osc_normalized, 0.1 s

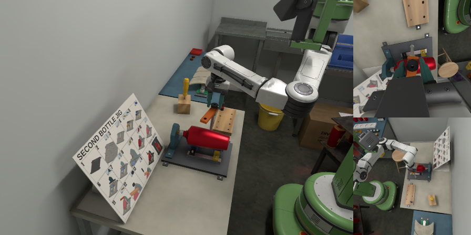R 687 176 221, 0 0 -100, -100 0 0, 39. Base. Camera 589 1135 797, 22 -79 -57, -95 -30 4

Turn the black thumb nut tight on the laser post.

[-0.002, 0.000, 0.000, -0.001, -0.001, 0.333, 0.18, 0.000, 0.000, 0.000]
